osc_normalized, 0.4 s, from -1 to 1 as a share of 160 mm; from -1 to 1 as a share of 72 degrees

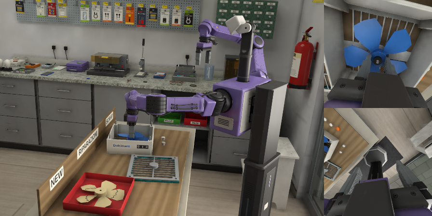R 408 -119 450, 0 0 -100, 0 -100 0, 94. L 506 378 80, 0 0 -100, 65 -76 0, 36. Base. Camera -708 1564 787, 62 -73 -31, -75 -66 5

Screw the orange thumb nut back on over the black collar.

[0.000, 0.000, 0.000, 0.000, 0.000, 0.000, -1.00, 0.015, -0.054, 0.183, 0.000, 0.000, 0.000, 0.24, 0.000, 0.000, 0.000]
